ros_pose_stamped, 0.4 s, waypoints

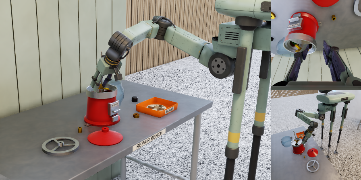R 646 315 205, 56 -12 -82, 22 98 0, 42. Base. Camera -368 1381 645, 58 -76 -30, -79 -62 2
pose: {position: {x: 0.6465, y: 0.3155, z: 0.2052}, orientation: {x: 0.103, y: 0.949, z: -0.032, w: 0.296}}
gripper: {position: 0.0420}
base: {forward: 0.0000, left: 0.0000, turn_left: 0.000}

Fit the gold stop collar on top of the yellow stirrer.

pose: {position: {x: 0.6478, y: 0.3878, z: 0.1259}, orientation: {x: 0.193, y: 0.934, z: -0.060, w: 0.293}}
base: {forward: -0.0001, left: -0.0001, turn_left: 0.000}
